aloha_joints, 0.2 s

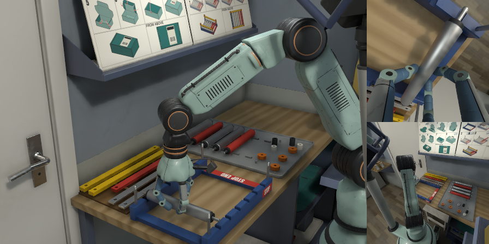R joints -35 15 101 -8 55 -40, 380 264 915, 0 0 -100, 18 98 0, 29, tips 0 -30 147, 16 11 145, -16 11 145. Torso joints 166. Base. Camera -49 1118 1527, 40 -84 -37, -90 -43 -1
[-0.609, 0.270, 1.757, -0.138, 0.961, -0.707, 0.21, 0.000, -0.030, 0.147, 0.016, 0.011, 0.145, -0.016, 0.011, 0.145, 0.166, 0.000, 0.000, 0.000]

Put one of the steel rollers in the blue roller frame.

[-0.615, 0.272, 1.772, -0.145, 0.938, -0.695, 0.10, 0.000, -0.017, 0.142, 0.016, 0.003, 0.143, -0.016, 0.002, 0.143, 0.166, 0.000, 0.000, 0.000]
